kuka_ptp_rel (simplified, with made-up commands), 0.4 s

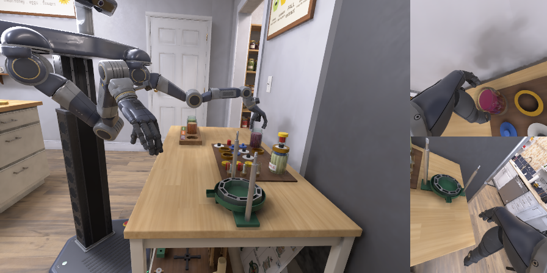R joints -62 48 50 112 -41 -98 -13, 475 -77 209, 0 0 -100, 100 0 0, 96, tips 15 -12 123, 21 106 124, 4 106 125, -13 107 122, -28 104 102. L joints 50 73 -10 22 4 -58 9, 546 725 143, 0 0 -100, -59 -81 0, 73, tips 15 -2 125, 24 -90 125, 6 -90 125, -10 -40 66, -21 -39 59. Torso joints 592. Base. Camera 927 -436 406, -53 80 -28, 82 56 5

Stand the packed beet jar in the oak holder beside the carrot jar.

L: PTP_REL {A1 -0.05, A2 -0.88, A3 0.07, A4 -1.95, A5 -0.10, A6 2.82, A7 -0.06}
L: GRIP(60.1)
L: SET_thumb({thumb_x 0.2, thumb_y -4.3, thumb_z 0.0})
L: SET_index({index_x -0.1, index_y 5.9, index_z 0.0})
L: SET_middle({middle_x -0.1, middle_y 5.8, middle_z 0.0})
